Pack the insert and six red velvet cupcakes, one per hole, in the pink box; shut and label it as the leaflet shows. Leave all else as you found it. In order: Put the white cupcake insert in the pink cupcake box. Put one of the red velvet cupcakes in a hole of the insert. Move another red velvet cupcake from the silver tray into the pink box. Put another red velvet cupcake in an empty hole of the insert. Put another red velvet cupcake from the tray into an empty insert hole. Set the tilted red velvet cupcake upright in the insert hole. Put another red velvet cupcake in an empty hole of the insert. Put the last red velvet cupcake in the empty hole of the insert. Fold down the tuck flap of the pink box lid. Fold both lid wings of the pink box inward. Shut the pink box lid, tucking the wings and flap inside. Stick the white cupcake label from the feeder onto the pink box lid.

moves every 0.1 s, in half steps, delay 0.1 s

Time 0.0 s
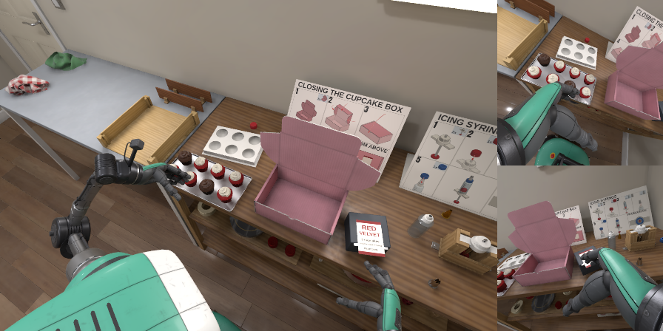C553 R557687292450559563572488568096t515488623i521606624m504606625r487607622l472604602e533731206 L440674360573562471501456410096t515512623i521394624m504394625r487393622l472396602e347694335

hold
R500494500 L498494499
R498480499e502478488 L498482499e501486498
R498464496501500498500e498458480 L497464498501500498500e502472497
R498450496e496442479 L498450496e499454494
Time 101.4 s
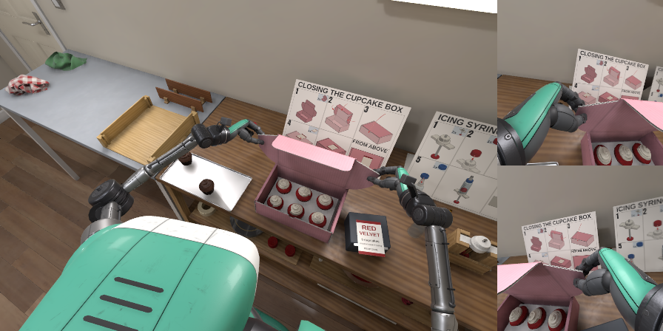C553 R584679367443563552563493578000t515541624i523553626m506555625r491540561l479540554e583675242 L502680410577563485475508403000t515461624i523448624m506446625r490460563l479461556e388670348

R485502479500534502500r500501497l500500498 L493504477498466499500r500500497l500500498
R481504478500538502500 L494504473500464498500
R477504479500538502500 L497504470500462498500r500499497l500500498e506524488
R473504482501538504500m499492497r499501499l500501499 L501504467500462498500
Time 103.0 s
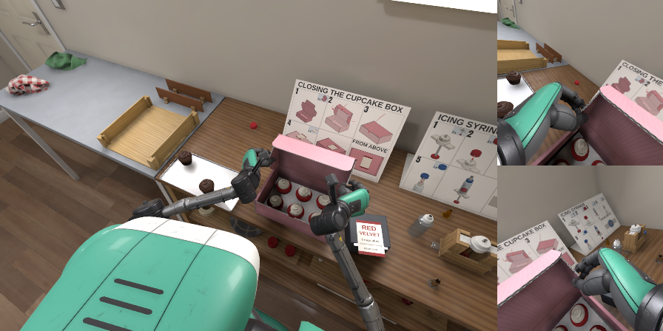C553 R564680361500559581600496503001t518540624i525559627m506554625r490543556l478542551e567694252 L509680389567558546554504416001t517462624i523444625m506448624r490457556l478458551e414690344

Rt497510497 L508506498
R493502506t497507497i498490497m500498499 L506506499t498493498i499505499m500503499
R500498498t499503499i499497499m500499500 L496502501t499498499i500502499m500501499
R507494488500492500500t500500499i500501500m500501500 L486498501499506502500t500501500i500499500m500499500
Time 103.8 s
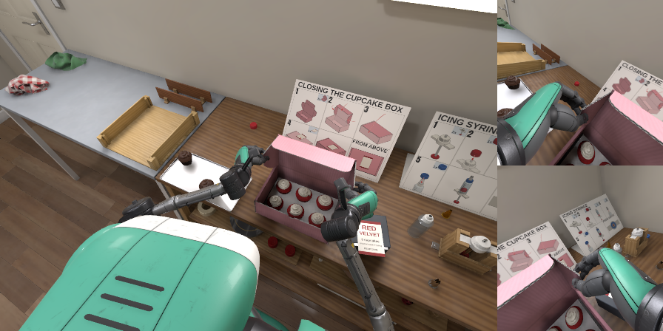C553 R568677356494560580599496511006t518538624i525561627m507557625r490543556l478542551e570691246 L503678390569559541548504412005t517463624i524442626m506445625r490457556l478458551e406688344

R542464470500478500500t499492500i499506499m500508499r500499502l500499501e537456440 L452464515500522502500t499507500i500493500m500491500r500501502l500501502
R547460481500484500500t498487500i499509499m500513500r500498506l500498505e533456457 L457458526502518501500t499512500i499489500m500486500r500503504l500501503
R552454496500486498500t498483499i499513498m500517500r500499505l500498504 L466452541502514501500t498516500i499484500m500482500r500502506l501503504
R551452509499486496500t498481500i499515499m500518501r500499503l501499506 L476452547502514501500t499518500i500483500m500481500r500501503l501501505
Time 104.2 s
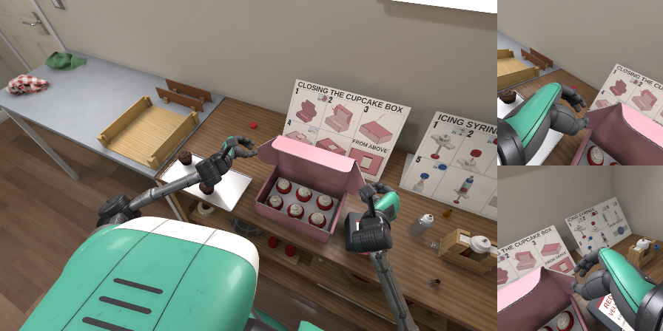C553 R576670351483560578597495525024t517529625i524568626m507566625r490541559l478540553e578683233 L493671394574560531535506407023t516472625i524433626m506435625r490459559l478459553e391681343

R539464516498478492500t499481500i500516499m500518500r500498503 L491464541505522505500t499519500i500482500m500481501r500500502e475464508
R525480519499470488500t499485500i500513500m500513500r500498504l501500504 L502480528508530508500t500514500r500500502l500500503e472466504
R510490518499466486500l500500502 L508488519510534510500m500492500
R504496516499464486500 L511496512510536508500r500500502l500500502
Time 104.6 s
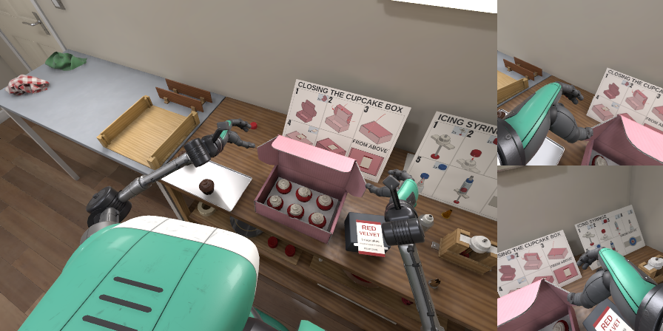C553 R583664354474562574590489542063t515508625i524586625m507586625r490539564l479539558e582676232 L492665401575562521518511402063t515492625i524413626m506414626r490460562l478461558e386674345

R502498516499464486500r500501501l500500501 L513498511512536507500r500500502
R502498516501464485500r500501501 L513498511510536510500r500500502
R502498516501464485500 L512498509510536510500r500500502l501500501
R502500516499464486500 L512498509510538508500
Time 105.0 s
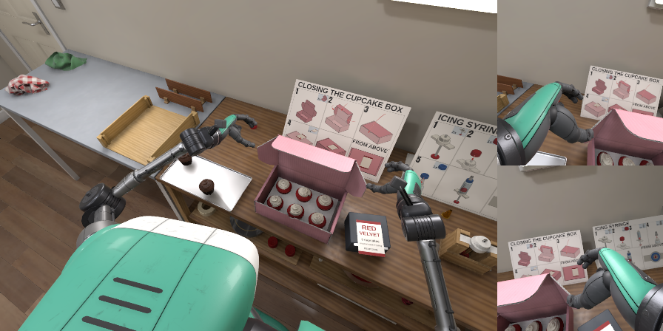C553 R583663357462566565575481563067t515506624i524588626m507587625r490540565l479539560e584672232 L495664403574566507492519402067t515494625i524413626m506412625r490460565l478461559e383670345

R502500516499464486500 L512500509510538508500
R500500518499464488500 L515498511510536508500
R500498518499464488500 L515498511510536510500
R500498518499464486500 L514498509510536510500
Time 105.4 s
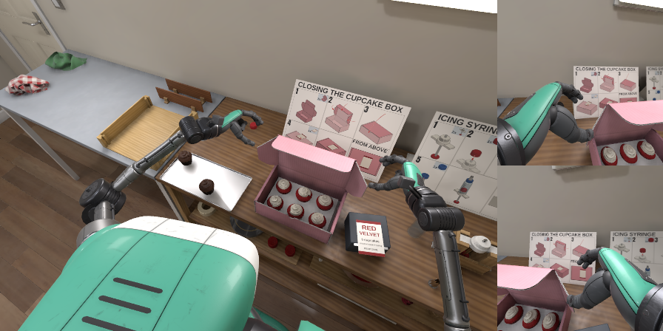C553 R583663360454570555557476579067t515506624i524588626m507587625r490540566l479539560e585670236 L497664404571570494469524408067t515494625i524413626m506412625r490460566l479461560e384667347

R500498516498466484500 L514498509510536508500
R498500517499466486500 L514498509512536507500e531492519
R498498517499464486500 L514498509512536509500
R498498517499464486500 L514496509510536510500
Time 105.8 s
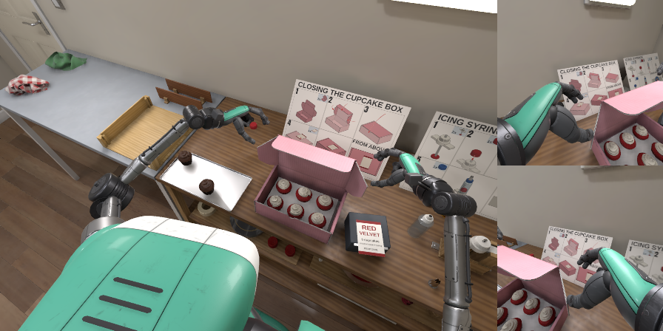C553 R582664363449576540530472591067t515506624i524588626m507587625r490540566l479539560e585670246 L500664406562576481442528423067t515494625i524413626m506412625r490460566l479461560e390666351

R500498518499464486500 L516500507510538508500
R498500519499464486500 L516498507510536508500
R498498519499464486500 L514498509512536509500
R498498517499464486500 L514496509512536509500
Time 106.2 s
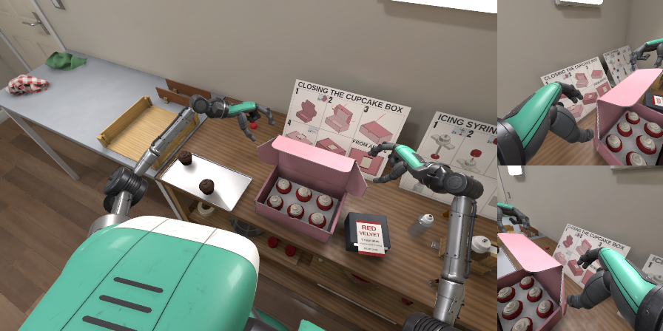C553 R582663367448582525502472596067t515506624i524588626m507587625r490540566l479539560e583668258 L503664408550582472423528443067t515494625i524413626m506412625r490460566l479461560e400665356

R496498517499464486500 L516498507510536508500
R496498517499464486500 L516498507510536508500
R496498517499466486500 L516498507510536510500
R495498515499466486500 L516498507510534508500
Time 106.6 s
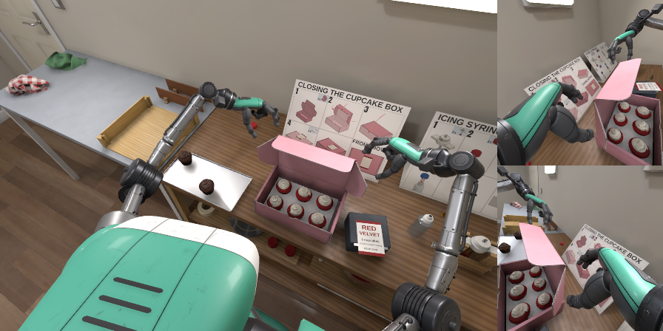C553 R582663370452587511474474593067t515506624i524588626m507587625r490540566l479539560e580661271 L505664409537587467409526467067t515494625i524413626m506412625r490460566l479461560e412660360

R496498511499474488500 L513498503510526506500
R498498509498484492500 L507498503507516504500
R499498502499492496500 L502498501503508503500
hold
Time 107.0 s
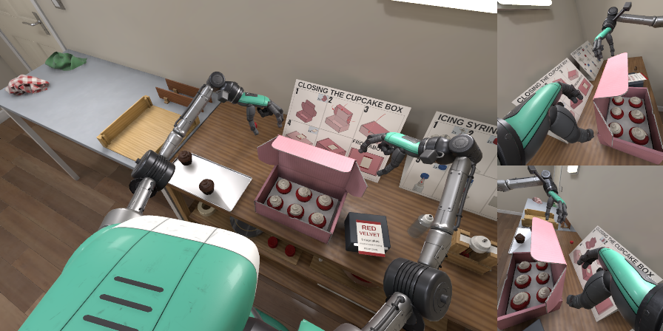C553 R582663372457590503459477588067t515506624i524588626m507587625r490540566l479539560e576652281 L507664410528590467404523483067t515494625i524413626m506412625r490460566l479461560e423654362

L500500498500500500500
hold
hold
R495510497503500497500 L503508495504502499500
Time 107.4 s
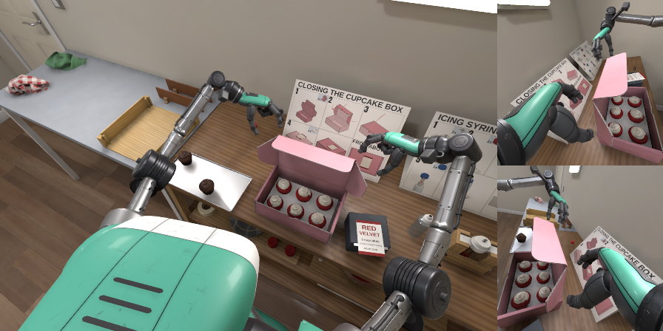C553 R581663372457590503457477587067t515506624i524588626m507587625r490540566l479539560e576651282 L507664410527590467404523485067t515494625i524413626m506412625r490460566l479461560e424653362

R489522496505498495500 L509518488506506499500
R479532499 L516528482506504499500
R472534504t500501500 L522532481t500499500i500501500m500501500
R472530504499504506500t500505500i500498500m500498500l500500499 L518532481493496497500t500496500m500502500
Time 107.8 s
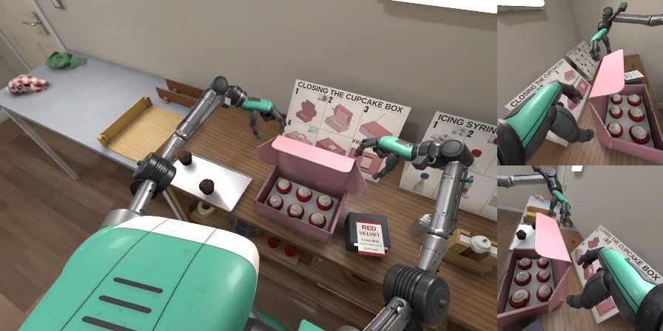C553 R578668372459591504456476586067t515506624i524588626m507587625r490540566l479539560e577656280 L510668407527591469404524488067t515494625i524413626m506412625r490460566l479461560e423656361

R476520502497506513500t500502500l500499500 L514522480487494495500t500498500
R482512494496510519500t500505500m500497500 L506512482482490494500t500496500i500501500m500503500
R486506491497514521500t501512499i499494500m500494499r500500498l500500498 L500506484480486492500t500488499i500506500m500507499r500500498l500500498
R487504489497518523500t500501500i500499500m500499500r500500501l501500500e510532465 L498502482479484490500t499499500i500503500m500502500r500500501l500501500e465526492
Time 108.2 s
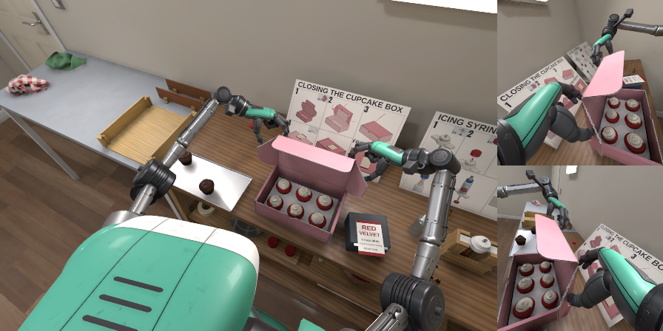C553 R574672372453588504461475589062t515509624i524586625m507586625r490540566l478539560e576662277 L512673404531588463405526482063t516491625i524413626m506414625r490460566l479461560e422661360

R485502487497518523500t501507500i500496500m500496500r500500499l501501499 L498502482481482488500t500493500i500503500m500504500r500500499l500500499
R485504487501520520500t500496501i500499500m500500501r500500501l500500501 L498504482483480488500t501504500m500499500r500500501l500500501
R485502489504522518500t501499500i500498500m500498500 L498504482487478487500t501500500i500502500m500501500
R485504487508524515500i500499500l500500501 L497504480493476487500r500500501
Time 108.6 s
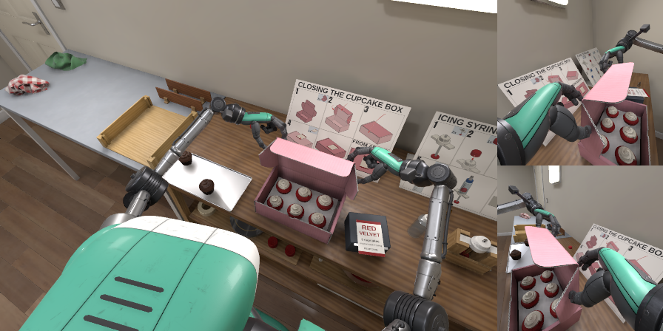C553 R571673370441580510477471593053t514514624i524582626m507582625r490540565l479539559e578669269 L513673400542579456411529466054t514486624i524417626m506419625r490460565l479461559e414667358

R484504485510524510500t501501500i500498500m500498500 L497504478499476486500t502498500m500502500
R483506479516522507500t502506500i500497500m500497500 L496506474505478485500t502496500
R480508476519520502500t502512499i500494499m500494499r500500497l500500497 L493508471509480484500t502490499i500503499m500504499r500500498l500500498
R480510474522516499500t503516498i499492499m500492498l501500497 L488512468514484482500t502485498i500507499m500506499r500500497l501500497
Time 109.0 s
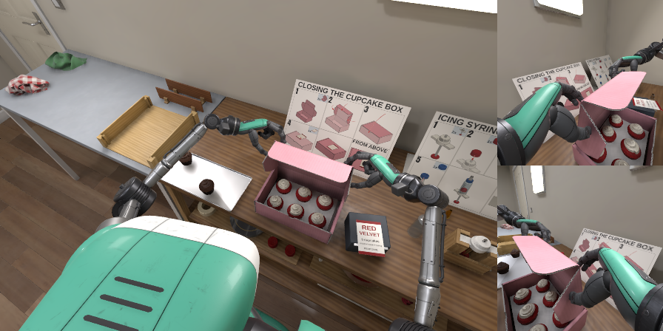C553 R567674367438573529497461592051t513514624i524580626m507579625r490540566l479539560e579677257 L512674396559573465422539451053t513487624i524419626m506420625r490460566l479461560e404674353

R481512470525510494500t502498500i500501500m500501500r500500501l500500501 L486514466519490483500t502501500i500501499m501500500r500500501l501500500
R480516468524504490500t503493501m500504501r500500502l500500502 L486516466523494484500t502506501i500498500r500500502
R480518468526502488500t503490501i501504500 L486518468525498486500t502509501l500500502
R483522469525500486500t503493500r500500501 L485522469526500488500t503506501
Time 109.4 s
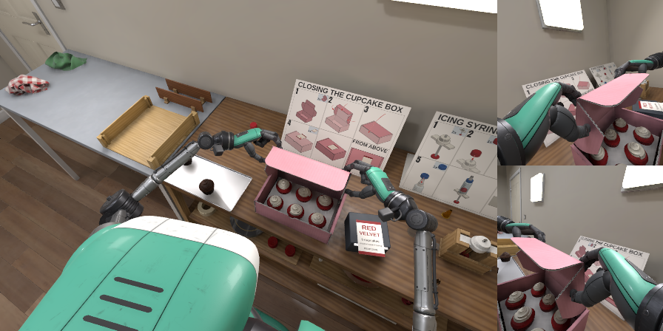C553 R564676362443570544501448585046t513517624i523579625m507578625r490540565l479539559e577684244 L510676390568570478430553451047t513483624i524421625m506422625r490460566l479461559e393680345

R483524469525498486500t503496500 L485524469526502488500
R483524471526498488500 L487526470525502486500e474526461
R483526473526498488500i500499501 L487528470525502486500
R483528473525500486500t502501500m500499500e461534466 L487528472525500486500t502499500i500501500
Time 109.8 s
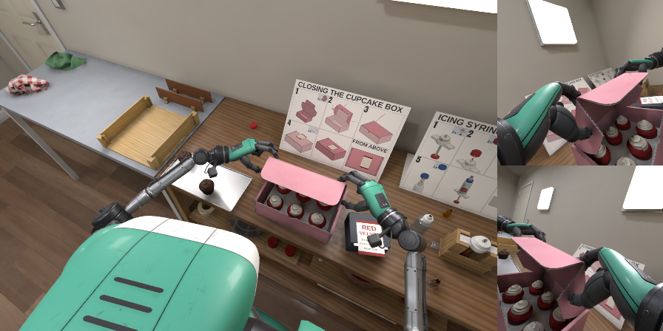C553 R561680356450566556495433574055t515511624i524581625m507579625r490540566l479539559e571691234 L507680384575566490436567463054t515489625i524420625m507421625r490460566l479461560e387685338

R484530475525500486500t501508500i499497500m500497500r500500499l500500499 L488530474525500486500t501493499i500503500m499502500r500500499l500500499
R486532476524500486500t501514499i499494499m500495499r500500497l500500497 L488532474525500486500t501488499i500505500m499504500r500500497l500500497
R488534476524498486500t501518498i499492498m500493498l501500497 L488534476526502488500t501485498i499507499m499506499l501500497
R489536478525498486500t501512499i500494499m500496499r500500497 L489534478526502488500t501490499i500506500m500503499r500500497
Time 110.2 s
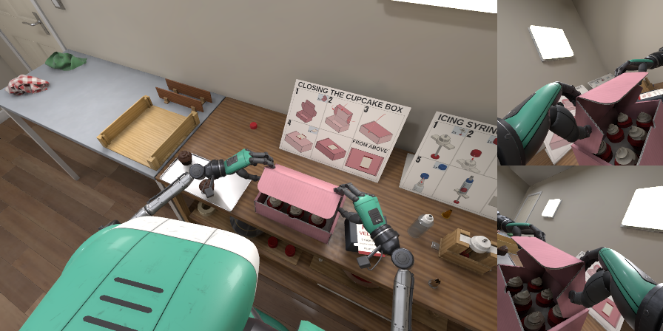C553 R558685351456559568488422561050t515514624i523581626m507577625r490540565l478539558e562698228 L504686379581559502443579476050t515486624i524420625m506422625r490460565l479461559e385693327

R489534480524498486500i500494500m500497500l501500498 L492534481526502488500i500506500m500503500r500500498l501500498
R491530486520498487500t501501500i500496500m500501501l500501500 L492530485522502491500t501499500i500502500m500500501r500500499l500500499
R493524489516498490500t501495501i500499500m500505501r500500502l500500502 L495524489517502494500t501504501i500499500m500496501r500500502l500500502
R495514495509500494500t501491501i500502500m500507501l500500502 L498516492509502496500t501507501i500496500m500494501r500499503
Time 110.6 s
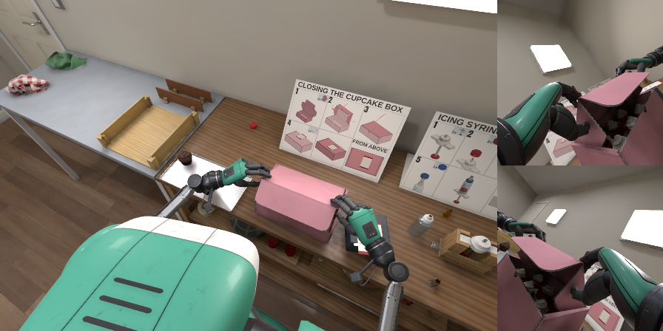C553 R556691347461551576479414547037t514523624i523578625m507572624r491540562l479539556e551705226 L502691376585551511450586491039t514479624i524424625m506426625r490460562l479461556e390703314

Rt501491501m500506501 Lt501507500l500500503
Rt502492500i500503500r500500502l500500502 Lt501506500r500500502
Rt502495500 Lt501504500
Rt502496500m500501500
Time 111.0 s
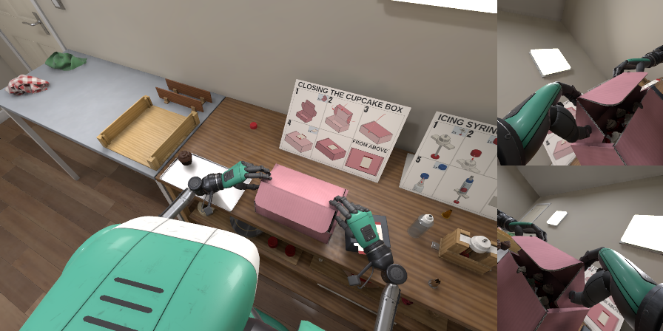C553 R556693347463549578477413544052t514513624i523580625m507579626r491540565l479539559e548706226 L502693375586549512451587495051t515487624i524420625m506421626r490459565l479461559e391704312

R500500500t502498500 Lt501500500
R500500498496498499500 L500498500499500504500t500499500
R500498498488498494500t501501500 L500498498499498513500
R497496497479500490500 L499496496495498522500m500499500
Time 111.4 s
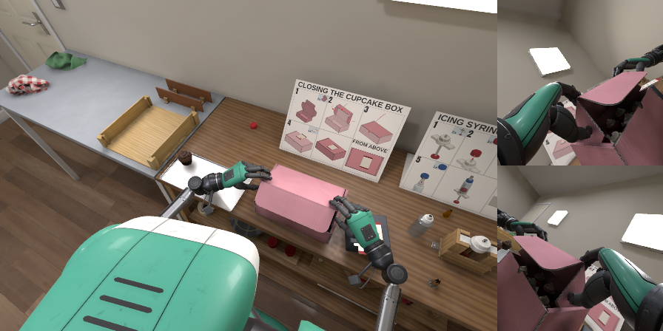C553 R556693347462551577476414545055t516510624i523581625m507580626r491540566l479539559e549706226 L502693375585551512449586495052t515488624i524420625m506421626r490460566l479461559e391704312

R497494495473500490500t499502500 L501496494493500530500
R497492495467500491500m500501500 L501496494489500533500i500499500e443418575
R497492495464500494500i501499501 L499494494485498534500
R497492495465502498500e570440492 L497492495481496531500
